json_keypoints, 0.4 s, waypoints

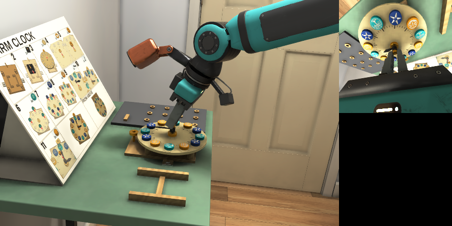R 601 -300 73, 38 -14 -91, 34 94 0, 11. Camera 602 520 439, 1 -92 -39, -100 -3 6
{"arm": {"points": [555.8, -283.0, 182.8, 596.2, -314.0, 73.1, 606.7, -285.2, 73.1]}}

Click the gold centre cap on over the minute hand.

{"arm": {"points": [556.4, -283.1, 183.4, 592.1, -327.5, 73.6, 612.3, -271.4, 73.7]}}
